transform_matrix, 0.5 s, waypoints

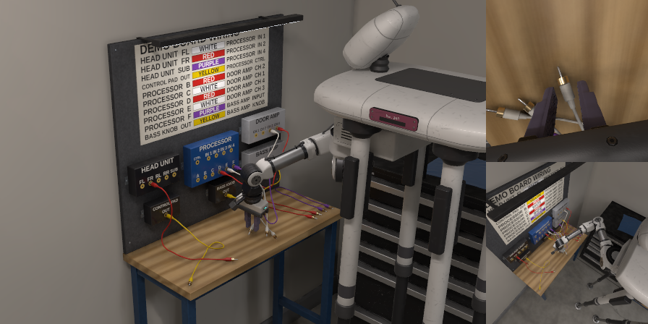R 657 -13 27, 12 -15 -98, 98 14 10, 26. Camera -781 1483 1117, 65 -66 -38, -71 -71 0
matrix: -0.120 0.985 0.125 0.657 0.979 0.138 -0.151 -0.013 -0.166 0.104 -0.981 0.027; gripper: 0.026

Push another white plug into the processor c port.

matrix: -0.127 0.984 0.122 0.657 0.980 0.144 -0.140 -0.013 -0.155 0.102 -0.983 0.027; gripper: 0.002
